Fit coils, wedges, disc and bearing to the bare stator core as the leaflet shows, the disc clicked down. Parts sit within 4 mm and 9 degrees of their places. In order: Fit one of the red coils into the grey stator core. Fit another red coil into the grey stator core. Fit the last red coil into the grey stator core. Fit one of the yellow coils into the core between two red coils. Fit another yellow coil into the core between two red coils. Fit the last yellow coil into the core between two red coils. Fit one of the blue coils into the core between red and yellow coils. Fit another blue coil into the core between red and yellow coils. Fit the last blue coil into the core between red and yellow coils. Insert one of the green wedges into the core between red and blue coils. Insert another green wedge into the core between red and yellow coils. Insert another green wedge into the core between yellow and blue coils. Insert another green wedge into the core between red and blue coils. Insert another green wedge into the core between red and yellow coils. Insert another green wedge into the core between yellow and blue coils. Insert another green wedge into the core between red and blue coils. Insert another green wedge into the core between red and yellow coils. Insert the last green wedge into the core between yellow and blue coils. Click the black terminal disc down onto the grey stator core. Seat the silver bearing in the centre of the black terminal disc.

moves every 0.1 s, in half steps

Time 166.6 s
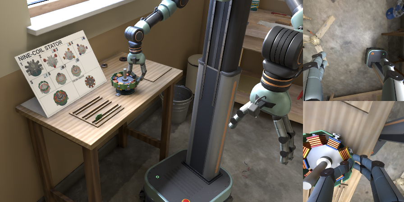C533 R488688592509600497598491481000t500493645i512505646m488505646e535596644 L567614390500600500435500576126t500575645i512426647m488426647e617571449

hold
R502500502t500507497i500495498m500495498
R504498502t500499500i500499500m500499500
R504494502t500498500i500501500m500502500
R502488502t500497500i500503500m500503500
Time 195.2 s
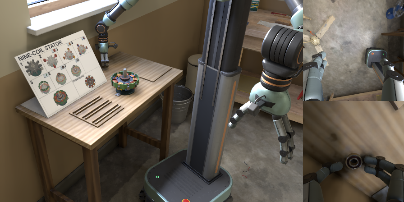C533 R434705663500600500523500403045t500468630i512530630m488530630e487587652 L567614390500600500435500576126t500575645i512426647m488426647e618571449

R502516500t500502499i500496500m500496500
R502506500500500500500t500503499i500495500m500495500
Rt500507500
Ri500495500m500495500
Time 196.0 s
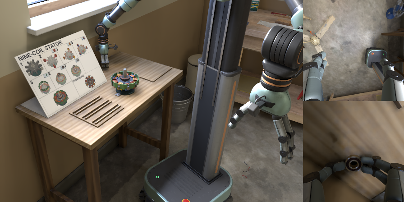C533 R435706663500600500523500403033t500473630i512524631m488524631e486589649 L567614390500600500435500576126t500575645i512426647m488426647e618571449

Rt500505497i500495498m500495498
Rt500508496i500493497m500493497
Rt500507498i500494498
Rt500509497i500492497m500492497
R500500502
hold
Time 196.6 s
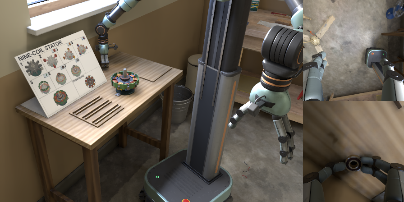C533 R435706663500600500523500403032t500475629i512523630m488524630e486589649 L567614390500600500435500576126t500575645i512426647m488426647e618571449

R502498502
R502490502
R502480500
R505470492
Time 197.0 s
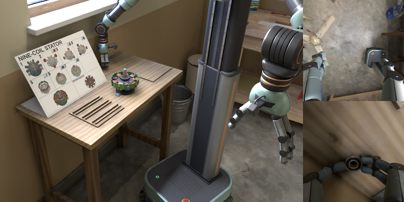C533 R435705663500600500523500403031t500474629i512523630m488523630e487587652 L567614390500600500435500576126t500575645i512426647m488426647e618571449

R511466483
R521456466
R530446450
R535438441
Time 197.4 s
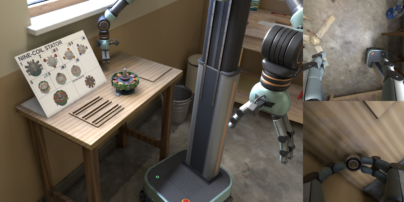C533 R438696656500600500523500403031t500474629i512523630m488523630e492579663 L567614390500600500435500576126t500575645i512426647m488426647e618571449

R540430429
R545420417
R552414404
R561420392
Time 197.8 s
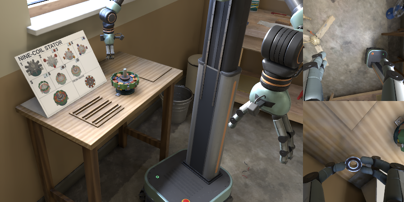C533 R447680640499600500523501403031t500474629i512523630m488523630e489562672 L567614390500600500435500576126t500575645i512426647m488426647e617571449

R567434385498500498500
R568458381
R566482383
R563494389
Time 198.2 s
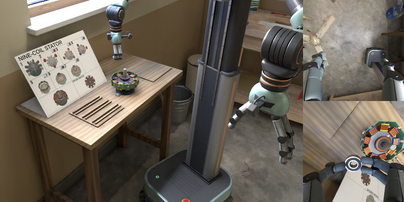C533 R460671616500600500523500403031t500474629i512522630m488523630e495567671 L566614390500600500435500576126t500575645i512426647m488426647e618571449

R561498394
R547498415
R533500440
R516506469
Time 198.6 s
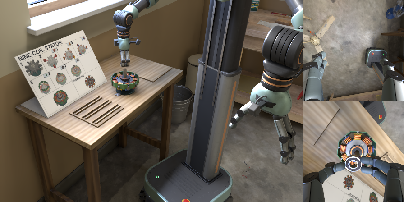C533 R470671597500600500523500403031t500474629i512523630m488523630e516588658 L567614390500600500435500576126t500575645i512426647m488426647e617571449

R505510492
R502512504
R500510504
hold
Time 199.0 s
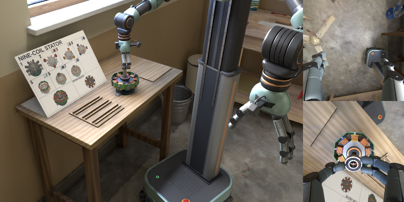C533 R471673596500600500523500403031t500474629i512523630m488523630e519591655 L567614390500600500435500576126t500575645i512426647m488426647e618571449

hold
hold
R502500502
hold
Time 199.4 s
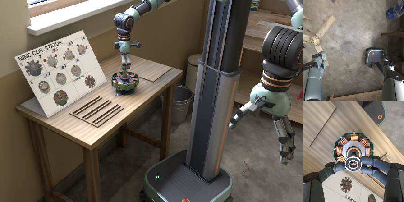C533 R471673596500600500523500403031t500474629i512523630m488523630e519591655 L567614390500600500435500576126t500575645i512426647m488426647e617571449

hold
hold
hold
hold
R500498502502500502500
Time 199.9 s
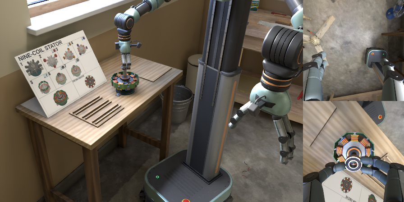C533 R471673596500600500523500403031t500474629i512523630m488523630e519591655 L567614390500600500435500576126t500575645i512426647m488426647e617571449

R502498500504500504500
R502502500504500504500
R502504502502500504500
R502506502
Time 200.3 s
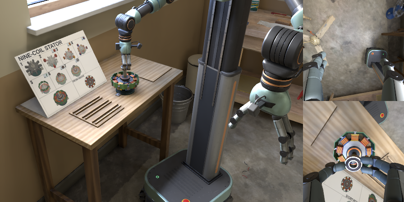C533 R471674596498600502523502403031t500474629i512523630m488523630e522592653 L567614390500600500435500576126t500575645i512426647m488426647e618571449

R502506502
R500506502
R500506502
hold
